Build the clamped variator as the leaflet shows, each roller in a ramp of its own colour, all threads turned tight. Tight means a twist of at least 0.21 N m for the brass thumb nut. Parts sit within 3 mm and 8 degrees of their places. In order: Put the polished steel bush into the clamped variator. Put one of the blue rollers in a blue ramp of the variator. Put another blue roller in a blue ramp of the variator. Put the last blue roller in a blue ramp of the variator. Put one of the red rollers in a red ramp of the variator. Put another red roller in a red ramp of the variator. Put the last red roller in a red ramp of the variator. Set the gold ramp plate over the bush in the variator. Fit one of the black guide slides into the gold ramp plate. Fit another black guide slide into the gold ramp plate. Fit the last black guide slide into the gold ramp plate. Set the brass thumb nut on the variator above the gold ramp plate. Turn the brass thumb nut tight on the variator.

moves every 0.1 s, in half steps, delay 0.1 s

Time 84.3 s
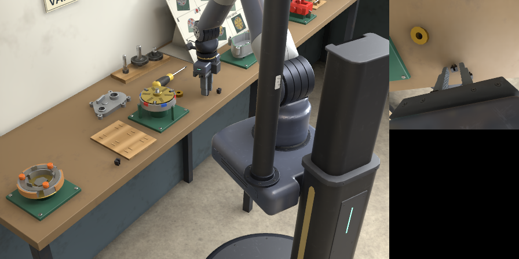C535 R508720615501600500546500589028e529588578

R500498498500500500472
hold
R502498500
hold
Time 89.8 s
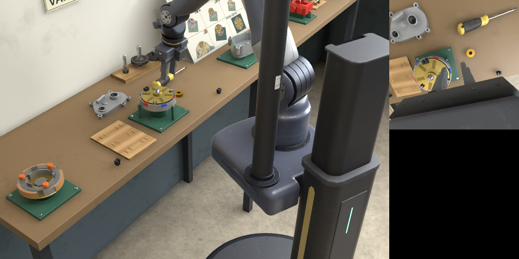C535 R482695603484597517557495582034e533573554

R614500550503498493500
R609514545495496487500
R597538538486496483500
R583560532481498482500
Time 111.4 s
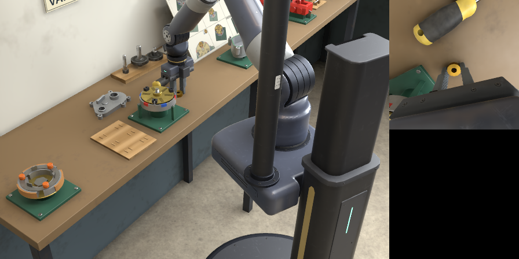C535 R483723615500600500571500571030e515595578

hold
R502476498
R501452496
R497428488500496500500
R493416477500492500500
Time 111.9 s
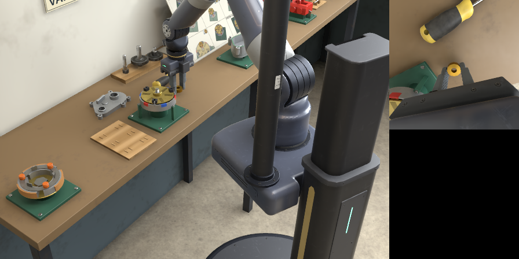C535 R483714614500600500570500572030e518589574

R482410457500486500500
R472418439500484500500
R461440421500484500500
R457466409500484500500
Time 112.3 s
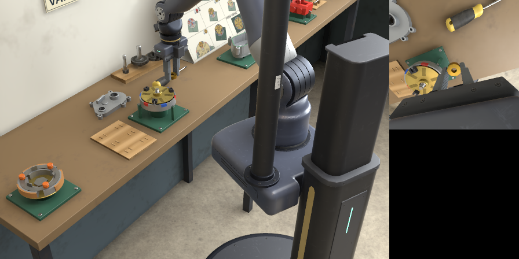C535 R477697602500600501561500579030e522580560

R460484415498486500500
R468492429498490500500
R475498446498494500500
R483498461500494500500
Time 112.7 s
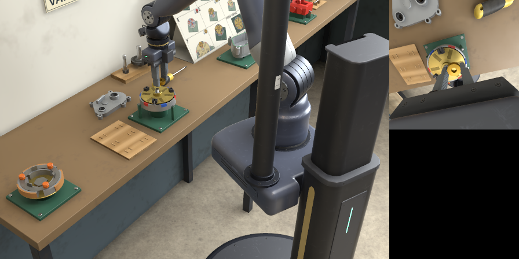C535 R469695586500600500555500584030e520577552

R492498481
hold
R502500500
hold
hold
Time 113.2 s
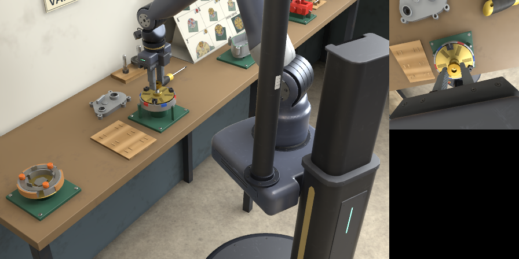C535 R468695583500600500553500585030e520577551

R502504500
R502508500498500500500
R502508500
R502504502
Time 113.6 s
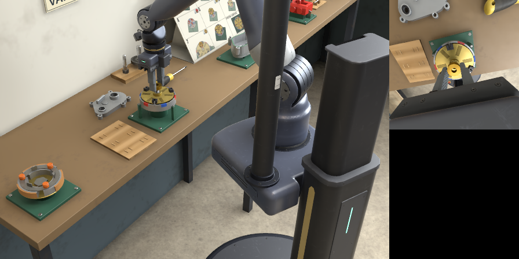C535 R468696583500600499553500584030e519578552

R502502502
R502502500
R502504500
R504506499
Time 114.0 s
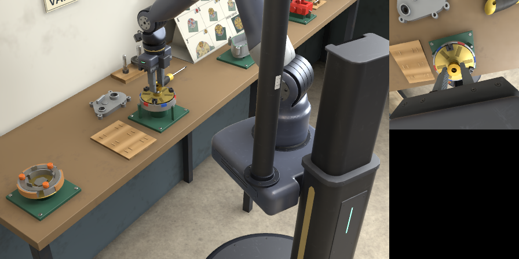C535 R468697583500600500553500585030e519578552

R502508500
R502504500
hold
hold
R502502500500522500500
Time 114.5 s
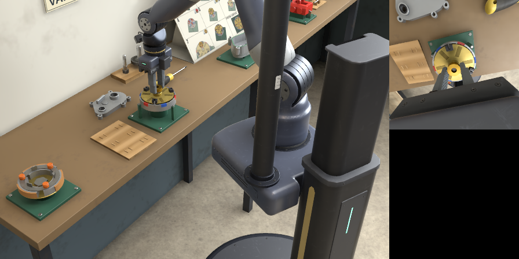C535 R468698583500600500553500585030e518578552

R502502500500560500500
R502502500500586500500
R502500500500596500500
R502500500500596498500
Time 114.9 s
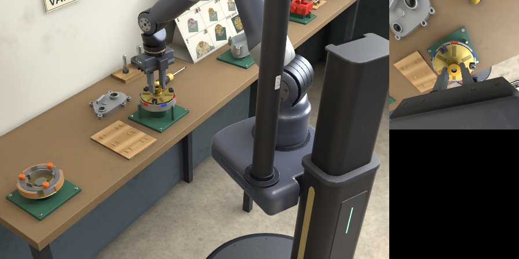C535 R468698583500600500585500552030e518578552

R502500500500598498500
R502500500500598500500
R502502500500596500500
R502500500500594500500
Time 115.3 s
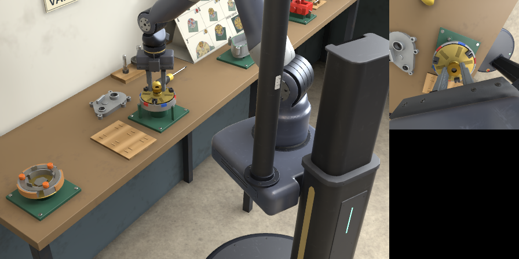C535 R468698583500600500598500482030e518579552

R502500500500596500500
R502500500500596500500
R502500500500596500500
R502500500500596500500
